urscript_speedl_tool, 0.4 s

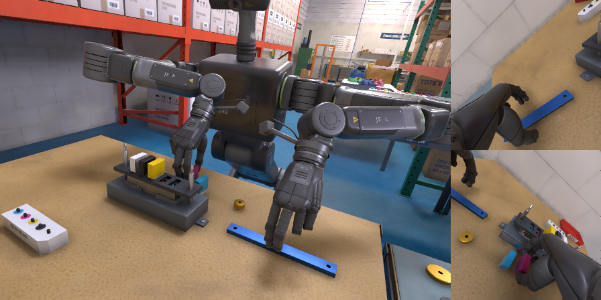R -61 304 582, 0 100 -1, -46 -1 -89, 35, tips 15 21 125, 24 71 126, 6 71 125, -10 43 56, -22 42 51. L 134 316 388, -1 100 -1, 46 2 89, 62, tips 15 -8 124, 24 -85 125, 6 -85 125, -10 -40 66, -21 -39 59. Base. Camera 1161, 3 38 93, 100 -9 0

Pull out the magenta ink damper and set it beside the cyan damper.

speedl(in_tool([-0.002, -0.001, 0.042, 0.00, 0.00, 0.00]), a=5) # right
rq_move(199) # right
set_thumb([-0.002, -0.024, 0.005]) # right
set_index([0.002, 0.011, 0.003]) # right
set_middle([0.001, 0.009, 0.004]) # right
set_ring([0.000, 0.000, 0.000]) # right
set_little([0.000, 0.000, 0.000]) # right
speedl(in_tool([0.000, 0.000, 0.000, 0.00, 0.00, 0.00]), a=5) # left
rq_move(90) # left
set_thumb([0.000, 0.000, 0.000]) # left
set_index([0.000, 0.000, 0.000]) # left
set_middle([0.000, 0.000, 0.000]) # left
set_ring([0.000, 0.000, 0.000]) # left
set_little([0.000, 0.000, 0.000]) # left
set_base([0.000, 0.000, 0.000])
